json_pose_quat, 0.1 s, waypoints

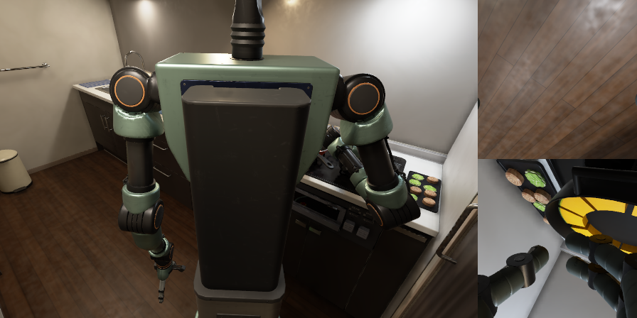R 368 -515 1005, 17 -83 -53, 74 46 -49, 13, tips 0 -16 146, 12 15 147, -12 15 147. L 139 316 504, 10 9 -99, -99 4 -9, 126, tips 0 75 145, 12 -74 147, -12 -74 147. Base. Camera -448 1 1487, 86 2 -51, 3 -100 2
{"right": {"position": [0.368, -0.515, 1.005], "rotation": [0.265, 0.324, 0.812, -0.407], "gripper": 0.013, "thumb": [0.000, -0.016, 0.146], "index": [0.012, 0.015, 0.147], "middle": [-0.012, 0.015, 0.147]}, "left": {"position": [0.139, 0.316, 0.504], "rotation": [0.068, -0.694, 0.716, 0.000], "gripper": 0.126, "thumb": [0.000, 0.075, 0.145], "index": [0.012, -0.074, 0.147], "middle": [-0.012, -0.074, 0.147]}, "base": [0.000, 0.000, 0.000]}

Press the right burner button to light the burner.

{"right": {"position": [0.292, -0.487, 0.984], "rotation": [0.342, 0.351, 0.761, -0.425], "gripper": 0.001, "thumb": [0.000, -0.009, 0.146], "index": [0.012, 0.008, 0.147], "middle": [-0.012, 0.008, 0.147]}, "left": {"position": [0.139, 0.315, 0.504]}, "base": [0.000, 0.001, 0.000]}
